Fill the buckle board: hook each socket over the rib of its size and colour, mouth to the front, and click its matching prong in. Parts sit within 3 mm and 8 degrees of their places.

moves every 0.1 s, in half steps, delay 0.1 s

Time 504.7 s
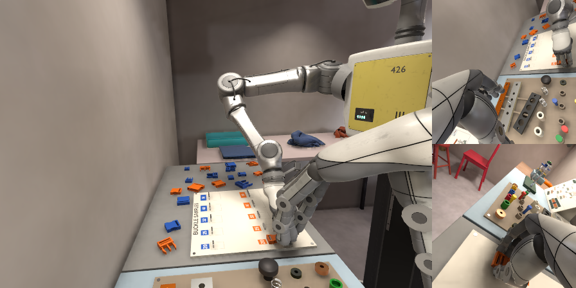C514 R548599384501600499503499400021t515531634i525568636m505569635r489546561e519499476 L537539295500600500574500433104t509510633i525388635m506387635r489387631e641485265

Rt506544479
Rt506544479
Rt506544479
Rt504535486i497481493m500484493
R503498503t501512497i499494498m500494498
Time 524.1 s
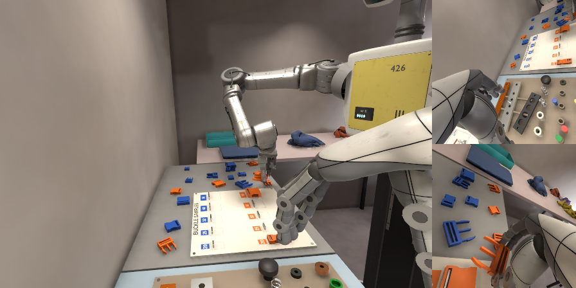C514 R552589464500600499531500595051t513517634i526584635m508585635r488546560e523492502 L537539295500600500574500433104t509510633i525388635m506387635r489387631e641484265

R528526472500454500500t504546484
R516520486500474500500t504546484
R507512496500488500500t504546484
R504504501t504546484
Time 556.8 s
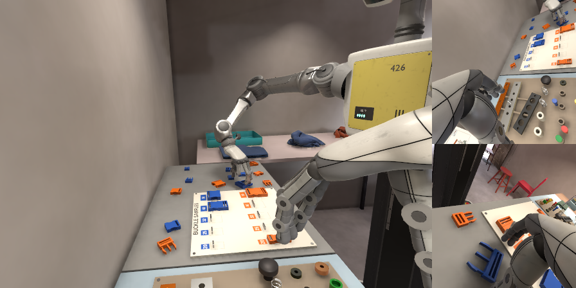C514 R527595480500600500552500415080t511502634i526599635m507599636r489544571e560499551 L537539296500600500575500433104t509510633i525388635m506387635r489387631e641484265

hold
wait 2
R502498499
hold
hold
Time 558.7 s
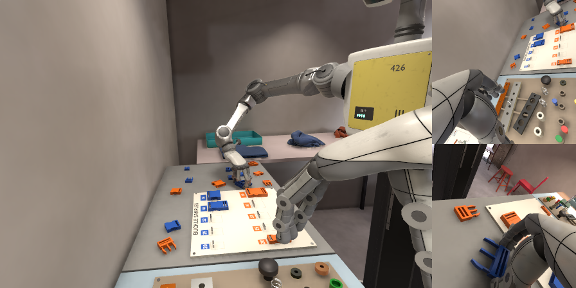C514 R527601480500600500552500415056t512512634i526583635m507584636r489544571e559503550 L537539296500600500574500433104t509510633i525388635m506387635r489387631e641484265

R502490501t502527496i499488498m499490496r500500497
R502482501t504544489i498480496m499482494
R502470501500498500500t505548485i498477494m499478492r500500497
R501462498500494500500t505548485i498475494m499476492r500500497
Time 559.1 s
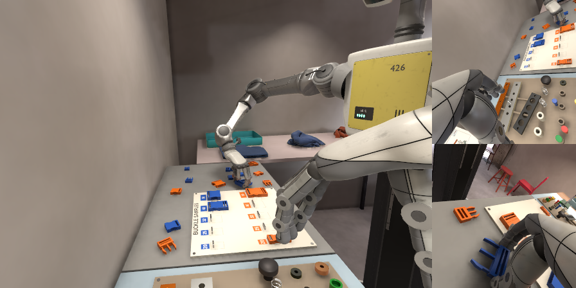C514 R527599480500600500552500415052t513514634i526582635m507583635r489544569e559502550 L537539296500600500574500433104t509510633i525388635m506387635r489387631e641484265

R498458493500478500500t505547485m499475492r500500497
R497462489500462500500t505547485r500500497
R494472482500446500500t505547485r500501497
R494482478500434500500t505548485r500501497e443514450
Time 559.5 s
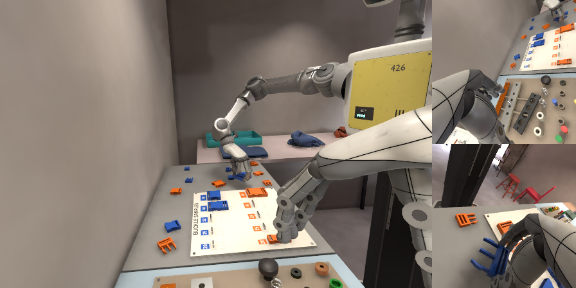C514 R527591478500600500565500424051t513515634i526582635m507582635r489544565e557499549 L537538296500600500575500433104t509510633i525388635m506387635r489387631e641484265

R492492475501426498500t505548484r500501497e437518440
R493496473501424498500t505548484e437520434
R495498474502424501500t505548484r500501498
R492498475502424501500t505548484
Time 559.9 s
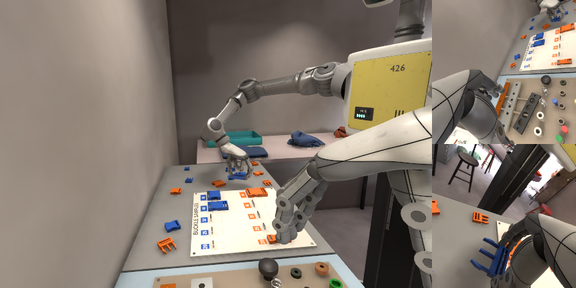C514 R525589473500600499594499467051t513515634i526582635m507582635r489545562e545502538 L537539296500600500574500433104t509510633i525388635m506387635r489387631e641484265

R492500475502424501500t505547484r500501499
R493500473502426501500t505547484i497475493
R495498474502426501500t505547484
R494498476500424500500t505547485
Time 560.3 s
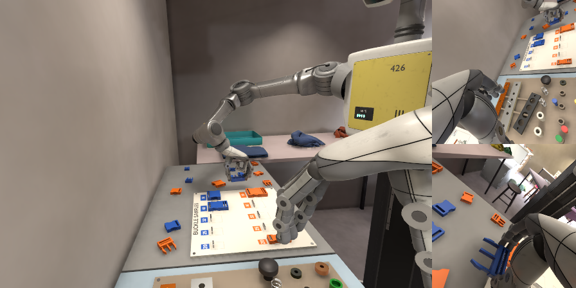C514 R523589468500600499598500521051t513515634i526582635m507583635r489546560e535504525 L537539296500600500574500433104t509510633i525388635m506387635r489387631e641484265

R492498475500424500500t505548485
R492500475502424501500t505548485i497475494m499476492
R494500476502424501500t505548485
R494502476502424501500t505548485e475484446
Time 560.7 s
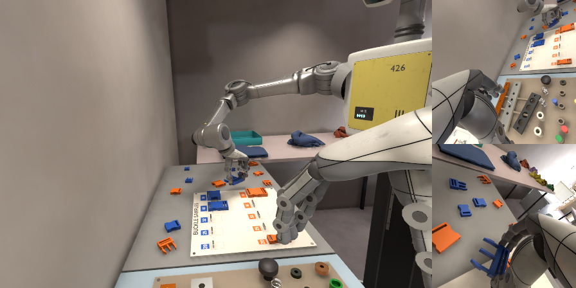C514 R521589463500600500571500570051t513515634i526582635m507582635r489546560e529503513 L537539296500600500574500433104t509510633i525388635m506387635r489387631e641484265

R494508476500426500500t505548485
R494514476500428500500t505548485
R493518480499434502500t505548485
R494518482499444502500t505548485
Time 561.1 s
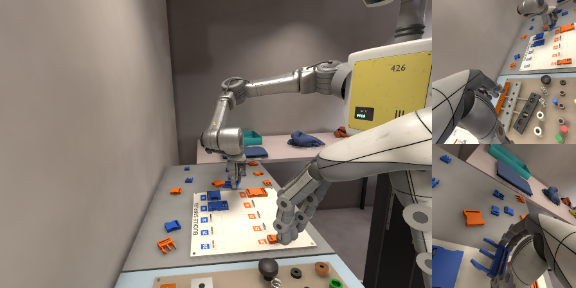C514 R519591457501600500523500597051t513515634i526582635m507582635r489546560e524501504 L537539295500600500574500433104t509510633i525388635m506387635r489387631e641484265

R499514489500464500500t505548485
R501510496500482500500t505548485
Rt504548485
R499500502499498502500t504548485
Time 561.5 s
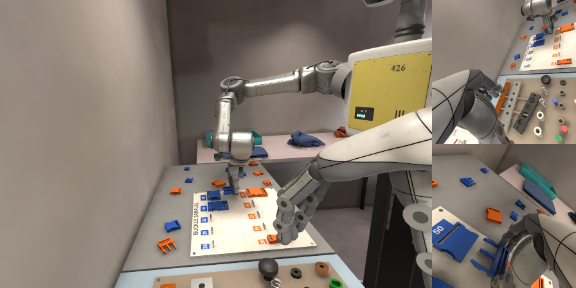C514 R518594454501600500494500600051t513515634i526582635m507582635r489546560e523501500 L537539295500600500574500433104t509510633i525388635m506387635r489387631e641484265

Rt504548485
R502498501t504548485
R502500501t504548485
R501508502499502502500t504548485
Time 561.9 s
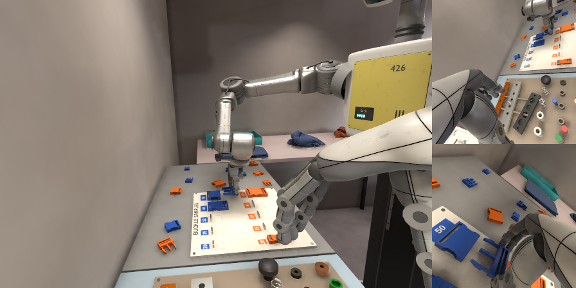C514 R518595454500600500493500600051t513515634i526582635m507582635r489546560e523501500 L537539295500600500575500433104t509510633i525388635m506387635r489387631e641484265

R500518506499504504500t504548485
R498518506499504502500t504548485
R495514503t504548485
R494508500t504548485
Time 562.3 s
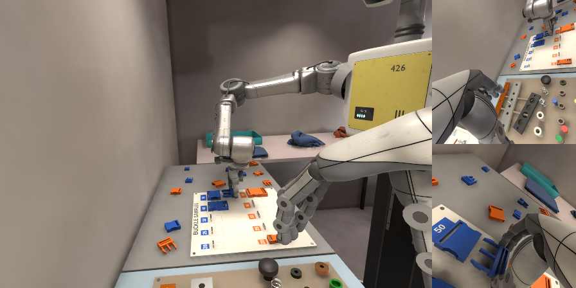C514 R518598455499600500495500600051t513515634i526582635m507582635r489546560e523503499 L537539296500600500575500433104t509510633i525388635m506387635r489387631e641484265

R487504501t504548485
R477500500t504548485
R467498499t504548485
R463500498t504548485
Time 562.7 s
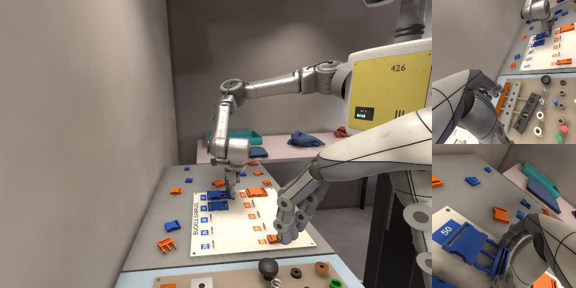C514 R514599454499600500495500600051t513515634i526582635m507582635r489546560e523503499 L537539295500600500574500433104t509510633i525388635m506387635r489387631e641484265

R465500499t504548485
R471500499t504548485
R475500500t504548485
R481500501t504548485
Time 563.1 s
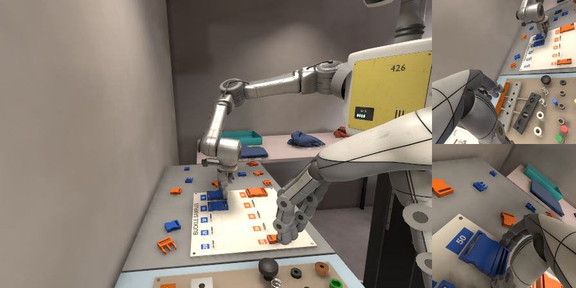C514 R507599454499600500495500600051t513515634i525582635m507582635r489546560e523503497 L537539295500600500574500433104t509510633i525388635m506387635r489387631e641484265

R477502500t504548485
R477502500t505548484
R482500499t505548485
R492500500t505548485
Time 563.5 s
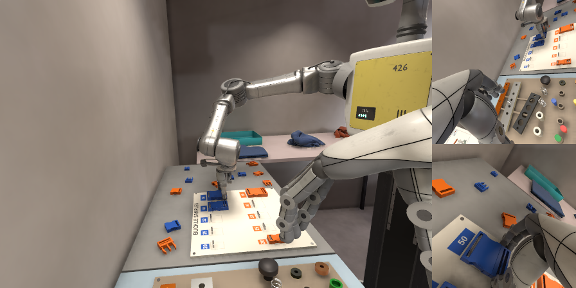C514 R506599454500600500494500600051t513514634i525582635m506582635r489546560e523503497 L538538296500600500574500433104t509510633i525388635m506387635r489387631e641484265

R504500501t505548485
R510498503t505548485
R514498502t505548484
Rt505548484
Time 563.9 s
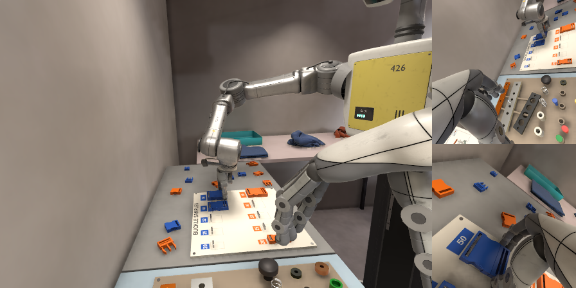C514 R507599454499600500495500600051t513515634i525582635m507582635r489546560e523503497 L537539295500600500575500433104t509510633i525388635m506387635r489387631e641484265

Rt505548484m499476491
R508498502t505548484
Rt505548484
Rt504537491i498481496m499481494
R504498501t501513499i499494499m499493499
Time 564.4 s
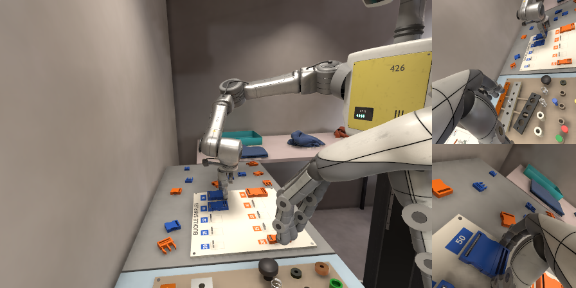C514 R507599454498600500495500600051t513515634i526582635m508582635r489546560e523503497 L537539295500600500575500433104t509510633i525388635m506387635r489387631e641484265

R502498501t500499500i500501500m499500500
R502498501m500501500
Ri500501500
Rt500500499m500501500
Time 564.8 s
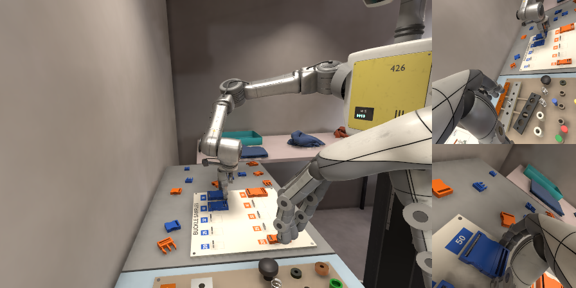C514 R507599454498600500495500600056t512512634i526584636m508585636r489546560e523503497 L537539296500600500574500433104t509510633i525388635m506387635r489387631e641484265

Rt500498500i500502500m500502500
R501496502t499495500i500506500m500506500r500499503
R501492502t499495500i499509500m500508499r500498506
R501488502t499496500i499509500m499508499r500497507
R501484502t500499500i500504500m499504500r500499506
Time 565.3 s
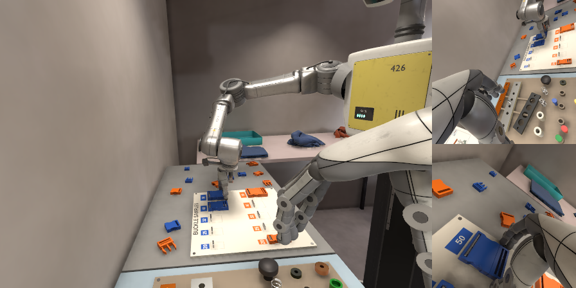C514 R507598454499600500495500600066t512508634i526590636m508591636r489545563e523502497 L537539295500600500574500433104t509510633i525388635m506387635r489387631e641484265

R501476504498502499500r500500505
R500470508498508499500t500501500r500500503
R498468524500524500500
R495472542502542501500r500500501
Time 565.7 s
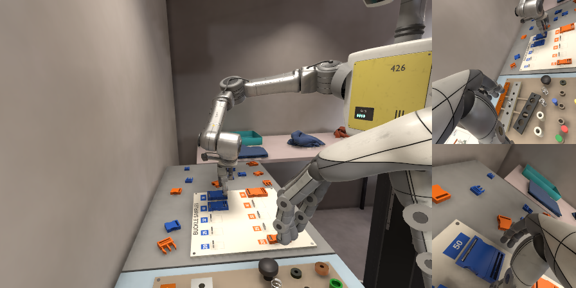C514 R507594454499600499497501600072t511507634i526595636m507595636r489544571e523500499 L537539295500600500574500433104t509510633i525388635m506387635r489387631e641484265

R492482562501560498500
R490492576499574498500
R489504582499580498500
R489514582501580498500
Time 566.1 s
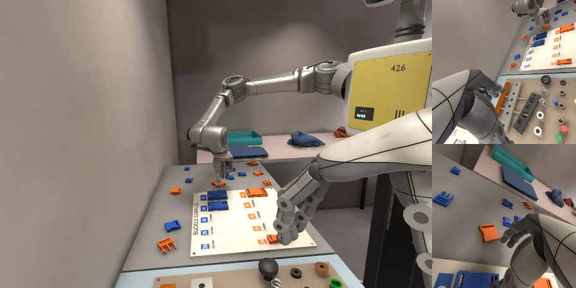C514 R506589466499600500539500592071t511507634i526595636m507595636r489544571e526499509 L537539295500600500574500433104t509510633i525388635m506387635r489387631e641484265

R491518574500572500500
R494520562500562500500
R495516542500540500500
R498512522500520500500
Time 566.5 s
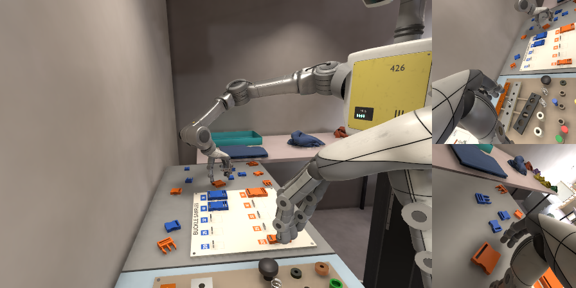C514 R503593482500600500581500559071t512507634i526595636m507595636r489544571e532503519 L537539296500600500575500433104t509510633i525388635m506387635r489387631e641484265

R502504509500508500500
hold
hold
hold
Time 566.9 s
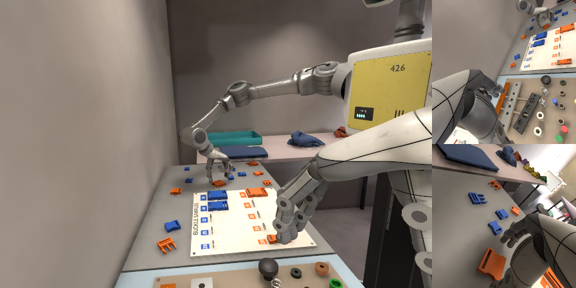C514 R503595485501600500586499550071t512507634i526595636m507595636r489544571e533504521 L537539296500600500575500433104t509510633i525388635m506387635r489387631e641484265

R502510501499498502500t500502500i500499500m500498500
R502520501t501506500i500496500m500495500
R502522501m500495500
R500518500t501505501i500496500m500495500
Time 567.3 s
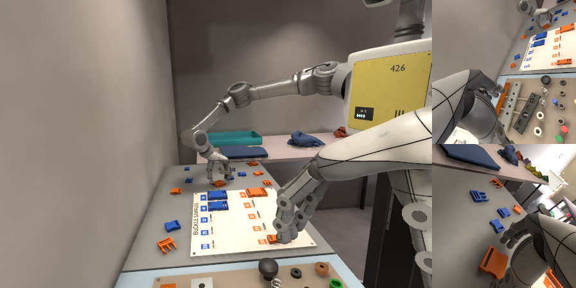C514 R503598485500600500586500551065t512511634i526592636m507591636r489544571e533506521 L537539296500600500574500433104t509510633i525388635m506387635r489387631e641484265

R500516500t501504501i500495500m500495500
R502512501t501504500m500494500
Ri500495500m500494500
Rt501503500i500495500m500494500
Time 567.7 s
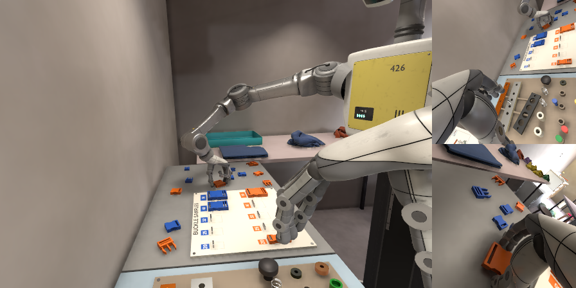C514 R503601485500600500586500551053t513516634i526587636m507585636r489544571e533508520 L537539296500600500574500433104t509510633i525388635m506387635r489387631e641484265

Rt501504500i500495500m500494500
Ri500494500m500494500
Rt500499500i500494500m500499500
Rt500499500i500494500m500500499
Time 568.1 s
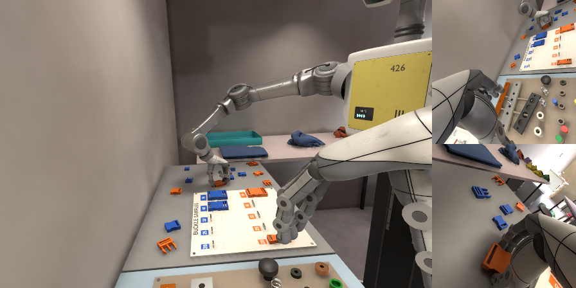C514 R503601485500600500586500551045t513518634i526580636m507579636r489544571e533508520 L537539296500600500574500433104t509510633i525388635m506387635r489387631e641484265

R502500501t500505500i500499500m500497499
R502498501t501512498i499499499m500495498r500500498
R502490501t501515498i499497499m500493499r500500497
R502480501t501513498i499495499r500500497
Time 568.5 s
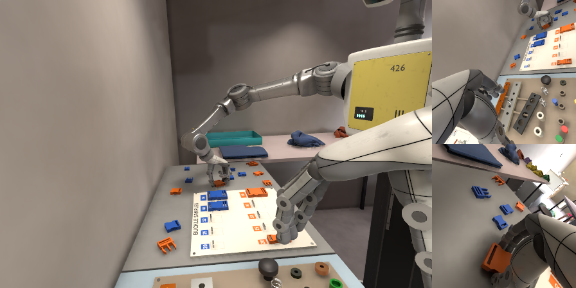C514 R503601485500600500586500551043t514520634i526579635m507579635r489544570e533508520 L537539296500600500574500433104t509510633i525388635m506387635r489387631e641484265

R504468499499498502500t501511498i500494499m500492498r500500497
R508458492500494500500t500511498r500500497
R522454471500482500500t500511498r500500497
R539456448500468500500t500512498r500501497e485472479
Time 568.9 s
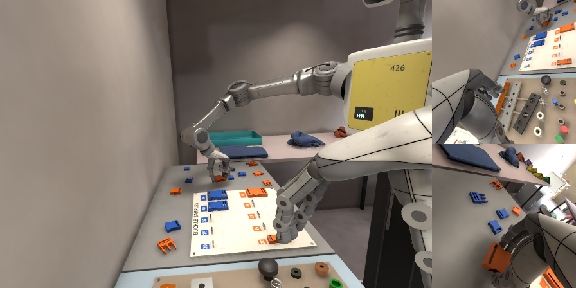C514 R504594483499600500584501554042t514520634i526577635m507578635r489544566e533504521 L537539296500600500574500433104t509510633i525388635m506387635r489387631e641484265

R557468424500452500500t501512498i499496499r500501497
R570482407501440498500t500512498r500501497
R576494400501436498500t500512498r500501497
R577500398501436498500t500511499
